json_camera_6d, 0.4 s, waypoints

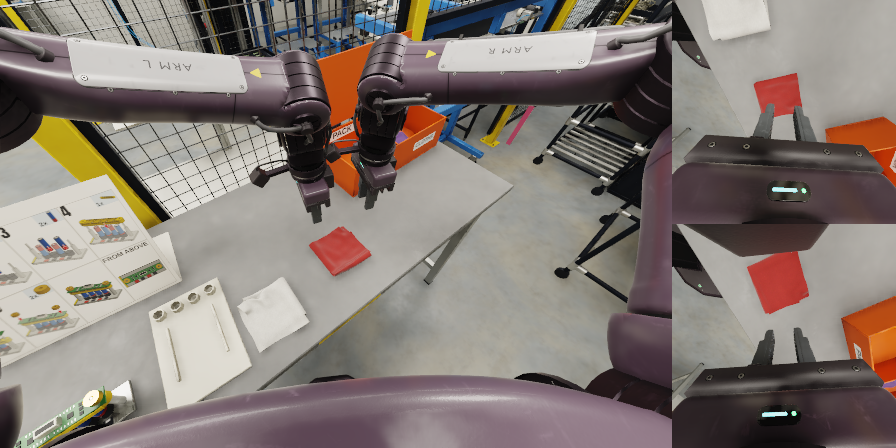R 70 -59 581, -4 59 81, -34 -77 54, 27. L -48 -27 559, 2 57 82, -34 -77 54, 27. Base. Head -6 53. Camera 628, 0 -60 -80
{"right": {"position": [0.070, -0.059, 0.581], "rotation": [-0.940, 0.255, -0.228, -0.340, -0.768, 0.542], "gripper": 0.027}, "left": {"position": [-0.048, -0.027, 0.559], "rotation": [-0.941, 0.289, -0.174, -0.337, -0.769, 0.543], "gripper": 0.027}, "base": [0.000, 0.000, 0.000], "head": [-0.099, 0.919]}

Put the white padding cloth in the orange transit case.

{"right": {"position": [0.045, 0.030, 0.562], "rotation": [-0.993, -0.101, 0.059, 0.116, -0.800, 0.589], "gripper": 0.027}, "left": {"position": [-0.092, 0.007, 0.576], "rotation": [-0.991, -0.092, 0.092, 0.129, -0.799, 0.587], "gripper": 0.027}, "base": [0.000, 0.000, 0.000], "head": [-0.098, 0.919]}
